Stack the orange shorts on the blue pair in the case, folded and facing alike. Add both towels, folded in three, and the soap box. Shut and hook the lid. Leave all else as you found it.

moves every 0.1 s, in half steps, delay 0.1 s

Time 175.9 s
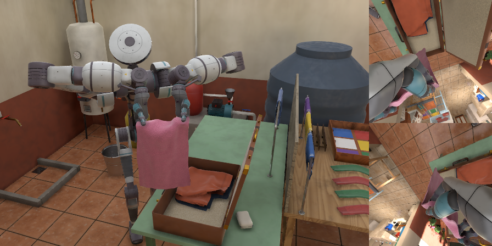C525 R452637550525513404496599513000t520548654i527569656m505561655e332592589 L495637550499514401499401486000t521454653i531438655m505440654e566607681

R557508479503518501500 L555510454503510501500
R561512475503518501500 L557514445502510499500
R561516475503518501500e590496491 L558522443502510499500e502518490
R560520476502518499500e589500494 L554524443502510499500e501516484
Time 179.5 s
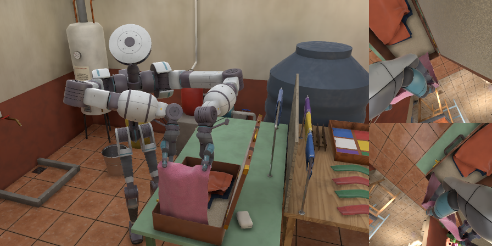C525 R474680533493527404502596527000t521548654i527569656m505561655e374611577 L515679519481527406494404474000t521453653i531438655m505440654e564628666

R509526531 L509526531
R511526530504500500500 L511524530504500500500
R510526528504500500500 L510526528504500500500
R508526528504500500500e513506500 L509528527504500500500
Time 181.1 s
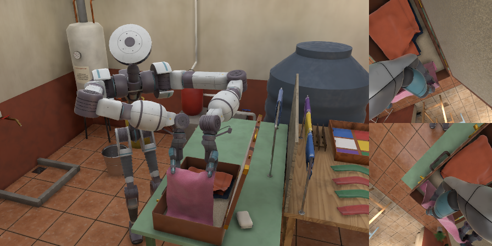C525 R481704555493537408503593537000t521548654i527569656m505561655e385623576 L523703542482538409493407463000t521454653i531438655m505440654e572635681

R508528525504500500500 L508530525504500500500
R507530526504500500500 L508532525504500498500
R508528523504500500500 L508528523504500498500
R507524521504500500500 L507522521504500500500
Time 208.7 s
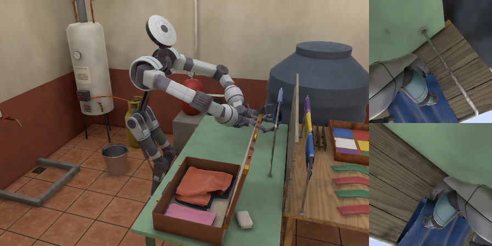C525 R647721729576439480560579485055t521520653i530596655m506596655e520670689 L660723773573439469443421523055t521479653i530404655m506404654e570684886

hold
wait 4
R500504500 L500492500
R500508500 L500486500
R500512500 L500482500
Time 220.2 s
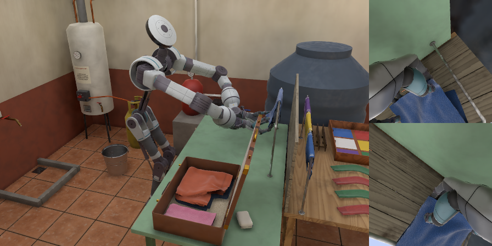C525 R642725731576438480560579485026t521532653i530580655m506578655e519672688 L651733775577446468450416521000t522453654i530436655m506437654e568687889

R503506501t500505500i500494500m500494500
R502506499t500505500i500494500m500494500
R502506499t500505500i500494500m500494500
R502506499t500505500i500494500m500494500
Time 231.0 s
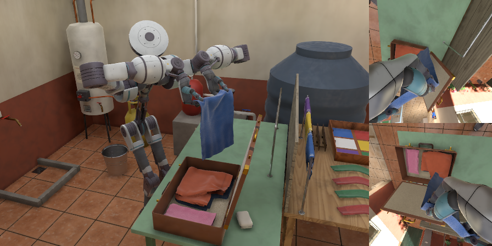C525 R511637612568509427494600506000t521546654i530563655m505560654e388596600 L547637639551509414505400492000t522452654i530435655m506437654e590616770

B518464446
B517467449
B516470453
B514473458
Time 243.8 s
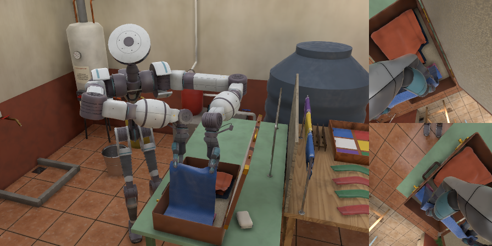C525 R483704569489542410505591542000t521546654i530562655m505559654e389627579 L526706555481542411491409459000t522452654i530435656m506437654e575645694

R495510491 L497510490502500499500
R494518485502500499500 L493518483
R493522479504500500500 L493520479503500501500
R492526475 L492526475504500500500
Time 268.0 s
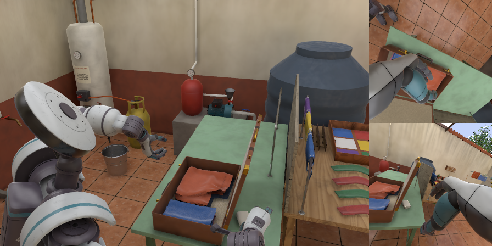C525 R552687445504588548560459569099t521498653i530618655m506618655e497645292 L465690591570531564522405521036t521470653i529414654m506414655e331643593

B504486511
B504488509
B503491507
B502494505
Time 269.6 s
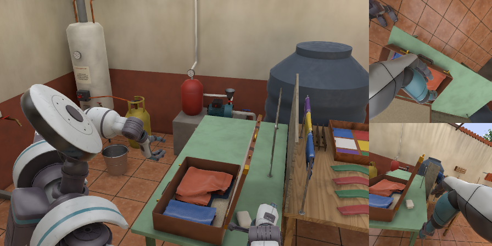C525 R560696457495589544549464579116t521489653i530626655m506627655e521649302 L464690589567531568522405522036t521470653i529414654m506414655e330643584

R518554569493478504500
R518554569493478504500
R516554570493478504500
R515554571492480502500e553524585
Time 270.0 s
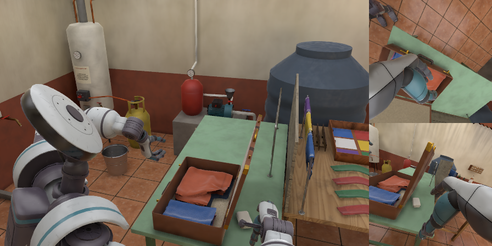C525 R563706470486591539538469587117t521489653i530625655m506627655e530654314 L464690589567531568522405522036t521470653i529414654m506414655e330643584

R514554570492480502500e550524587
R514554570493478504500
R514556570493478504500
R513552572492478502500
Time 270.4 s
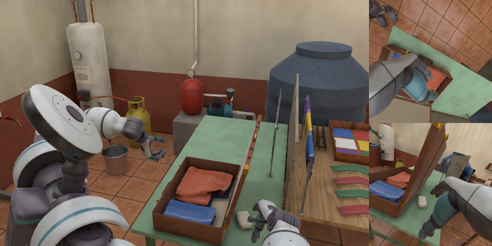C525 R565717484478593531524475594117t521489653i530625655m506627655e541660332 L464690589567531568522405522036t521470653i529414654m506414655e330643585

R513552572492480502500
R510556571492480502500
R510554571491482500500e521528602
R508554572488484499500e518520603
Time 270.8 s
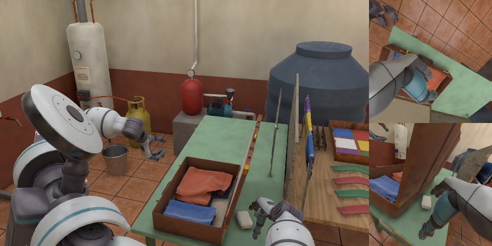C525 R568728499472594521509480598117t521489653i530625655m506627655e547669352 L464690589567531568522405522036t521470653i529414654m506414655e330643585

R507552573488486499500e514518605
R503556571488486499500e509522604
R502548569490488498500
R502542560492490497500
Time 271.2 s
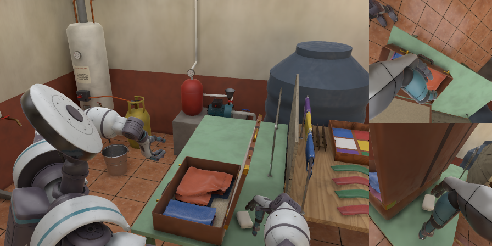C525 R569739514469595510498489599117t521489653i530625655m506627655e550674374 L464690589567531568522405522036t521470653i529414654m506414655e330643584

R500534547492492497500
R501524533495494498500
R500510518
R500506504499498498500
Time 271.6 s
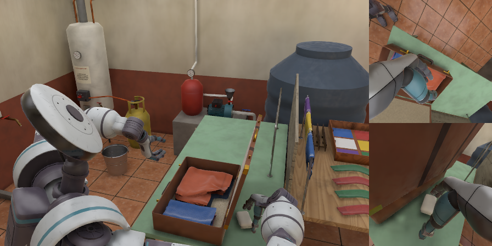C525 R569746523469595504493493600117t521489653i530625655m506627655e550677390 L464690589567531568521405522036t521470653i529414654m506414655e330643584

hold
hold
R498500510t500499500m500501500
R499500521t501497500i500504499m500503500
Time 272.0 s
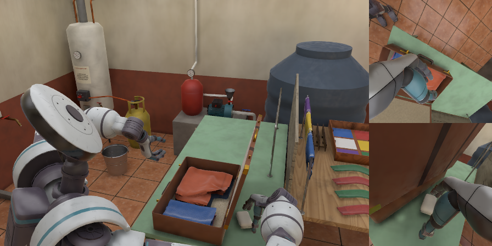C525 R569746523470595504492494599117t521489653i530625655m506627655e550677392 L464690589567531568521405522036t521470653i529414654m506414655e330643584

R499504532499498498500
R499508541i500504499
R498512544496498497500e495498552
R498516539496496497500e494498553
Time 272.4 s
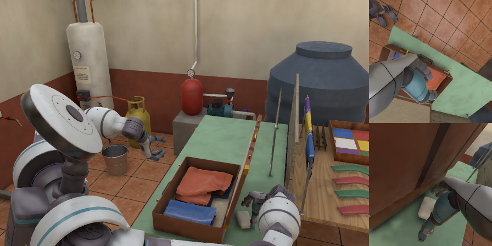C525 R568747530470595503491494599119t522486651i530630654m506630655e549678398 L464690589567531568521405522036t521470653i529414654m506414655e330643584

R496520531e493502542
R494524523498498496500
R494528514
R494532510
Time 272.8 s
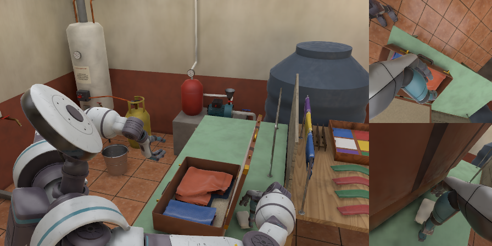C525 R568752536472596500489497599119t522486651i530628654m506630655e547679408 L464690589567531568521405522036t521470653i529414654m506414655e330643584

R492538506500500500500
R494538505
R497532504
R496524502
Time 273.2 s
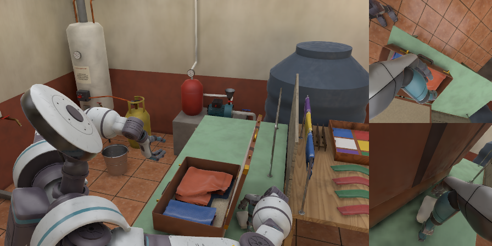C525 R566759537472596500489497599119t522486651i530628654m506630655e545683410 L464690589567531568521405522036t521470653i529414654m506414655e330643584

R500512500
hold
R500500500
hold
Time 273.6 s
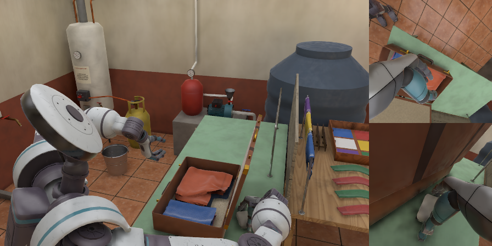C525 R566761537472596500489497599119t522486651i530628654m506630655e545684411 L464690589567531568521405522036t521470653i529414654m506414655e330643584

hold
hold
Rt499507502i500497501m500497500
Rt499508502i500495501m500496500
hold
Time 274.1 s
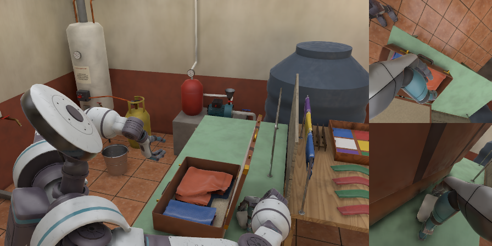C525 R566762537472596500489497599117t522489652i530627655m506628655e545685411 L464690589567531568521405522036t521470653i529414654m506414655e330643584

Ri500497500m500496500
Ri500497499m500496500
Rm500496500
Rt500496500i500497500m500496500
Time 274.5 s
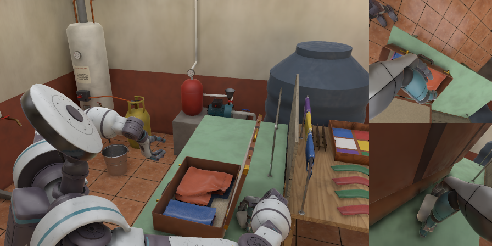C525 R566762537472596500489497599107t521494653i530620655m506623655e545685411 L464690589567531568521405522036t521470653i529414654m506414655e330643584

Ri500495500m500496500
Ri500495500m500495500
Ri500499500m500495500
Ri500503500m500495500
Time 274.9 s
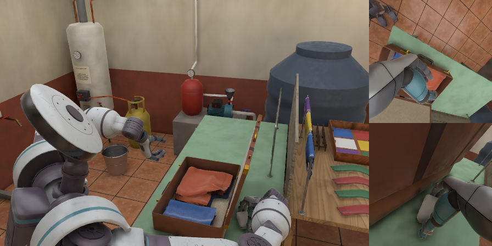C525 R566762537472596500489497599105t521491653i530615655m506618655e545685411 L464690589567531568521405522036t521470653i529414654m506414655e330643584

Rm500495500
Rm500495500
Rm500495500
Rm500495500
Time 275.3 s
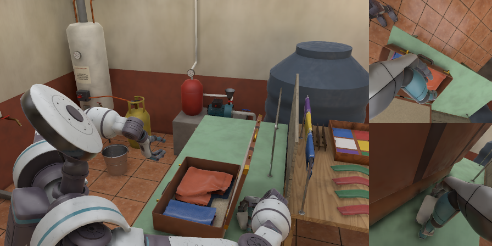C525 R566762537472596500489497599104t521490653i530619655m506612655e545685411 L464690589567531568521405522036t521470653i529414654m506414655e330643584

Rm500495500
Rm500495500
Rt500501501m500500499
Rt500509502i500495501m500499500
Rt500516503i500491501m500497499
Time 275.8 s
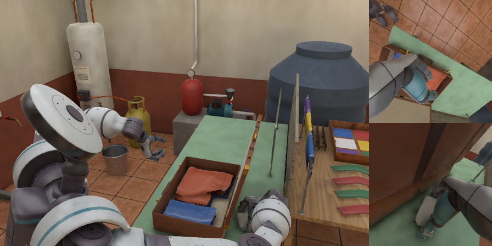C525 R566762537472596500489497599102t521490653i530618655m506608654e545685411 L464690589567531568521405522036t521470653i529414654m506414655e330643584

Rt500519503i500488501m500494499
Rt500514502m500492499
Ri500493500m500488499
hold
Rt500512501
hold
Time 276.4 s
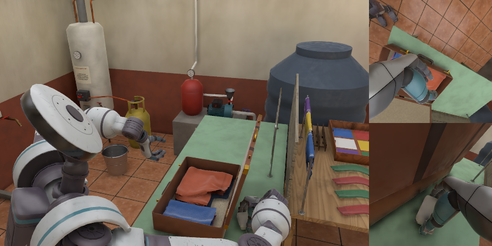C525 R566762537472596500489497599091t521497654i530610655m505608654e545685411 L464690589567531568521405522036t521470653i529414654m506414655e330643584

hold
R507488492
R514478484
R519464472
R518460461e517474459
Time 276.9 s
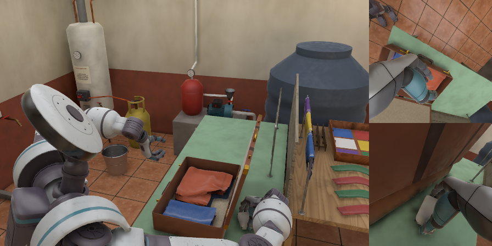C525 R568759536472596500489497599091t522498654i530609655m505608655e545684409 L464690589567531568521405522036t521470653i529414654m506414655e330643584

R514458450500502500500e520470442
R505460441501504502500e518472430
R499462433501506502500t498513502m501491499
R497466425
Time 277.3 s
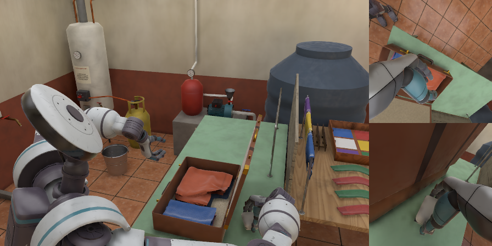C525 R570751526473596501490496599091t522498654i530609655m505608655e549678398 L464690589567531567521405522036t521470653i529414654m506414655e330643584

R492472421498504501500
R490472420499506503500
R484472418499506503500e501476407
R482474417499504503500e497474407
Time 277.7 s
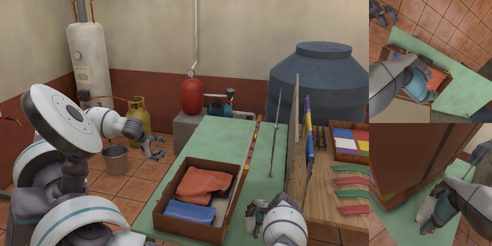C525 R569745510473596502494496600091t521497654i530609655m506608655e551674379 L464690589567531567521405522036t521470653i529414654m506414655e330643584

R480470418501504502500e494474411
R480468422501506502500
R473470422498506501500
R466470421498508501500
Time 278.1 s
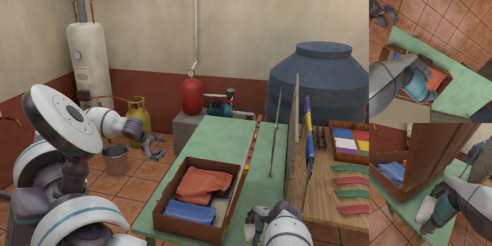C525 R565739493473596503498496600091t521497654i530609655m506608655e549668359 L464690589567531567521405522036t521470653i529414654m506414655e330643584

R459468417499508503500
R453466418499508503500e471466405
R447466424499508503500
R445468434501508502500t500513502m500490499
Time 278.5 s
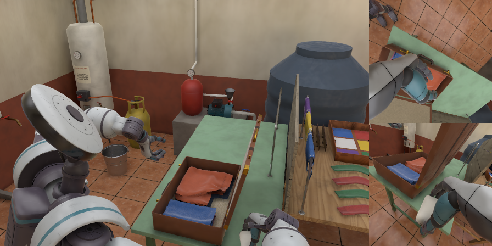C525 R557733476473596504505497600091t521497654i530609655m506608655e544663340 L464690589567531567521405522036t521470653i529414654m506414655e330643584

R447472451499508503500
R452474469499510503500
R452474494498510501500
R446478510500508500500
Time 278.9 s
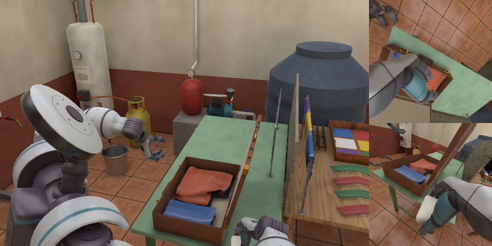C525 R546727465473596507511496599091t521497654i530609655m506608655e538658326 L464690589567531568521405522036t521470653i529414654m506414655e330643584

R435478522500508500500e503486501
R423478526499510503500
R414480529501510502500
R411484528500508500500
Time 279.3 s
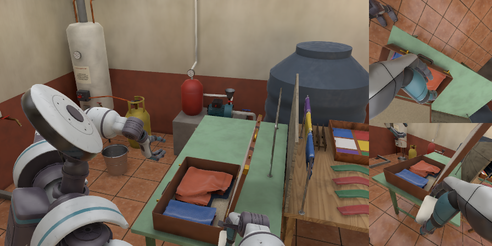C525 R531722470473596508520497598091t521497654i530609655m506608655e538656326 L464690589567531568521405522036t521470653i529414654m506414655e330643584

R415486528500508500500
R423490529500508500500
R433496532501506502500e518510538
R442500539501504502500e522512552
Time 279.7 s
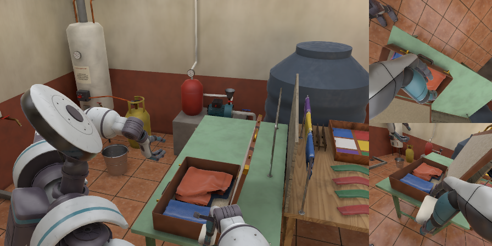C525 R516720475474596510525497597091t521497654i530609655m506608655e540658330 L464690589567531568521405522036t521470653i529414654m506414655e330643584

R452500554500504500500e529518568
R456502568500504500500e531524585
R464500582500504500500e531524599
R472502589e528524605
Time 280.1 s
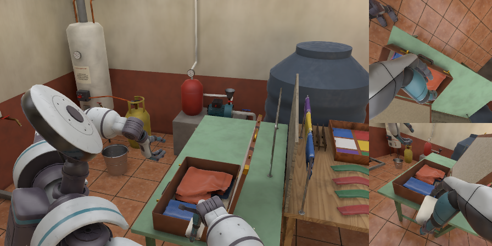C525 R505720485474596511528497596091t521497654i530609655m506608655e546661344 L464690589567531568522405522036t521470653i529414654m506414655e330643584

R476504593500504500500e522524608
R483504592e517522606
R488502590502504499500e512518597
R492506585e508516593
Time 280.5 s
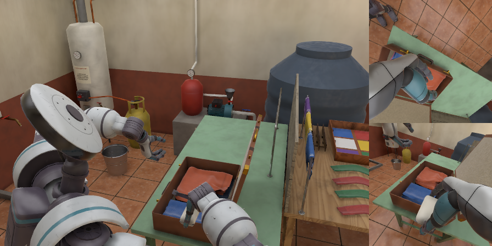C525 R499721507474596511531498595091t521497654i530609655m506608655e552667371 L464690589567531568521405522036t521470653i529414654m506414655e330643585

R498508582e503514584
R501516580502502499500e499516581
R505528583e496520579
R508538584t500512502
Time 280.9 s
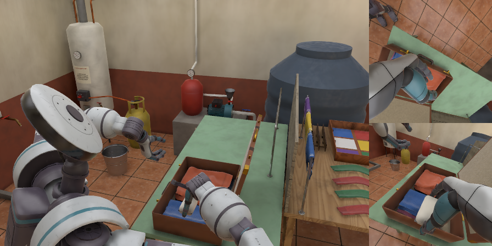C525 R499722522474596511532497595091t521497654i530609655m506608655e552669384 L464690589567531568521405522036t521470653i529414654m506414655e330643584

R509546574
R509554561
R507560539
R503564523e486534521
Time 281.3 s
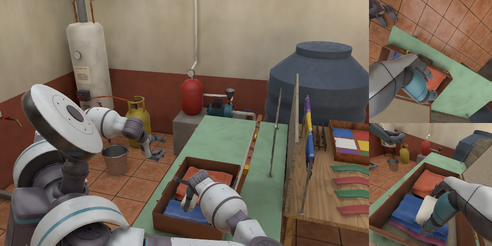C525 R500732538474596511532498595092t521497654i530609655m506608655e550675399 L464690589567531568522405522036t521470653i529414654m506414655e330643584

R503568510501500497500e488534511
R502566508e488536506
R501560502e489534501
R501542502e491524500
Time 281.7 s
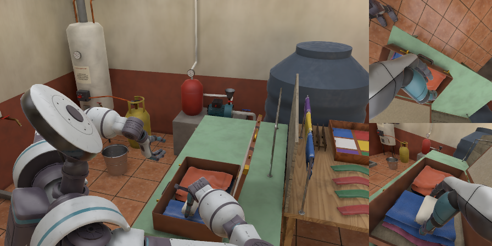C525 R500745542474596511532497595092t521497654i530609655m506608655e547682402 L464690589567531568522405522036t521470653i529414654m506414655e330643584

R500520500e495514498
Re497506499
R500500500
R500500500
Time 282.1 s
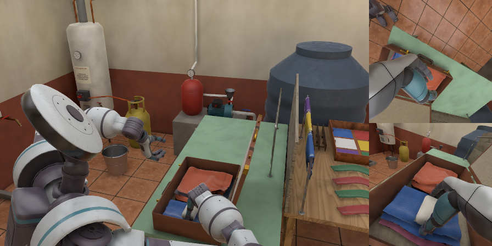C525 R501751542475596512532497595092t521497654i530609655m506608655e546685402 L464690589567531568521405522036t521470653i529414654m506414655e330643584

Rt499509501i500496500m501493499
R500500500t500503500i500499500m500498500
Rt500499500i500501500m500501500
hold
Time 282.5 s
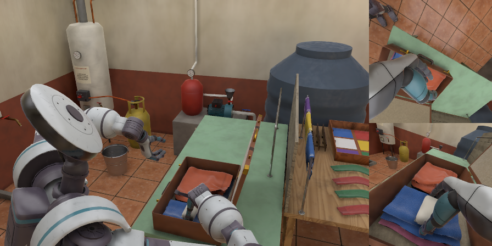C525 R501751542475596512532497595092t521496654i530609655m506608655e546685402 L464690589567531568521405522036t521470653i529414654m506414655e330643584

R500500500t500499500i500501500m500501500
Ri500501500m500501500
Rt500498500i500503500m500503500
Rt500494499i500510500m500508500
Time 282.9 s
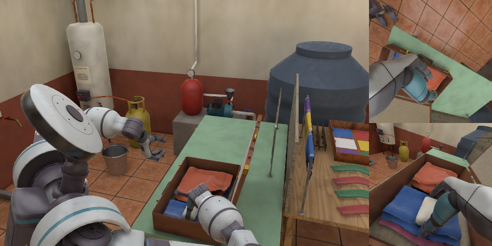C525 R501751542475596512532497595096t521494654i530611655m506610655e546685402 L464690589567531568521405522036t521470653i529414654m506414655e330643584

Rt501492498i500515499m500514500
Rt501494498i500512499m500515500
Rt500497499i500507499
Rt500499500
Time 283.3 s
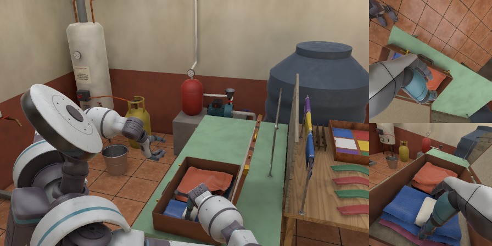C525 R500751542475596512532497595119t522487652i530627654m506626655e546685402 L464690589567531568521405522036t521470653i529414654m506414655e330643584

hold
hold
hold
hold
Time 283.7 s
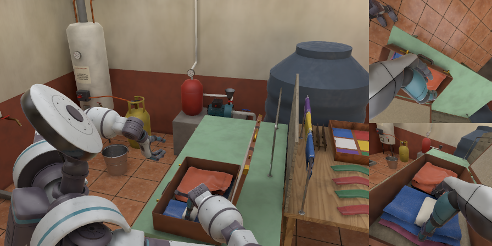C525 R501751542475596512532497595119t522486652i530628654m506628655e546685402 L464690589567531568521405522036t521470653i529414654m506414655e330643584

R500502500t500501500
Rt500502501
hold
R500502500
R500500500
R502486499
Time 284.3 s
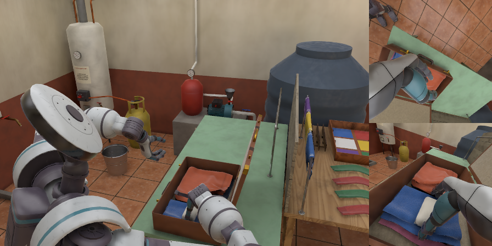C525 R501752542475596512532497595119t522488652i530628654m506628655e546686402 L464690589567531568521405522036t521470653i529414654m506414655e330643584

R502468499
R504448498e512468498
R504434495500502500500e514458497
R506422495501504497500e515454494
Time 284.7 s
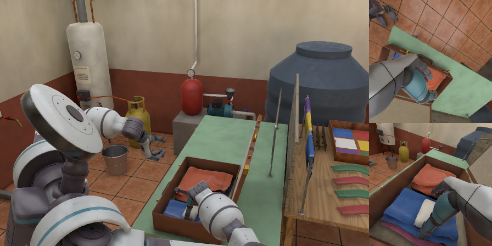C525 R501746542475596512532497595119t522488652i530628654m506628655e547683402 L464690589567531568521405522036t521470653i529414654m506414655e330643584

R507418492502506495500
R505420488503512489500
R506420486505518484500
R506424481505520479500e508468498
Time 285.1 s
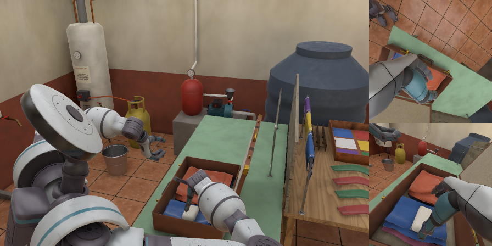C525 R502729540480597515537493593119t522488652i530628654m506628655e550675400 L464690589567531568521405522036t521470653i529414654m506414655e330643584

R510426479505522479500e507464501
R512428476505522479500e507466501
R512432471505522479500e507470501
R515434468505524479500e506468503
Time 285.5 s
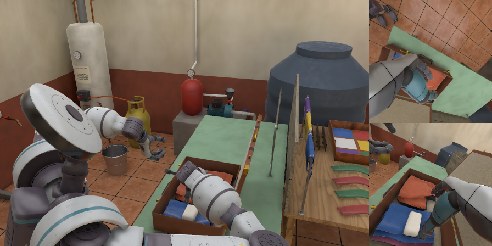C525 R505714536496598522550483585119t522488652i530628654m506628655e551668399 L464690589567531568521405522036t521470653i529414654m506414655e330643584

R516436467505524479500e505468504
R516444467505520479500e504470503
R515454468503518480500
R513466473502514486500
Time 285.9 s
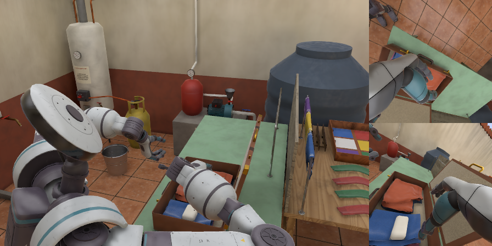C525 R509699528515595526560470574119t522488652i530628654m506628655e553661399 L464690589567531568521405522036t521470653i529414654m506414655e330643584

R510476479502512490500
R506488490
hold
hold
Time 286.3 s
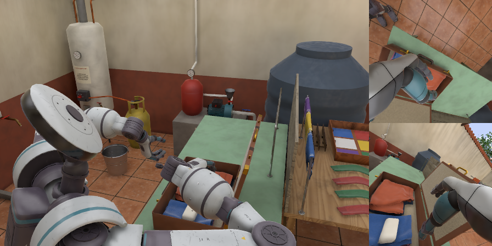C525 R511695524522594526563466569119t522488652i530628654m506628655e553660399 L464690589567531568521405522036t521470653i529414654m506414655e330643584

hold
hold
B500501500
B500502499
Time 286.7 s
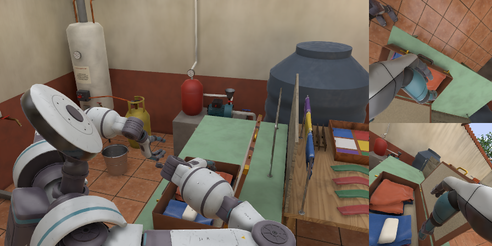C525 R511695525523594526563466570119t522488652i530628654m506628655e553660399 L464690589567531568521405522036t521470653i529414654m506414655e330643584

B499504498
B499506496
B499508496
B498509495
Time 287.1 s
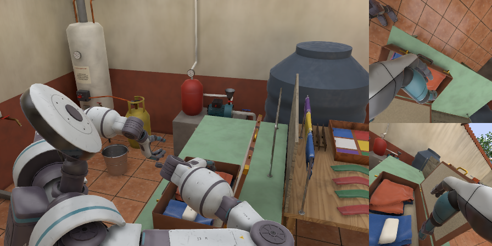C525 R511695525523594526564466569119t522488652i530628654m506628655e551660399 L464690590568531567522405522036t521470653i529414654m506414655e330643587

B498510494
B498512493
B498514492
B497516492
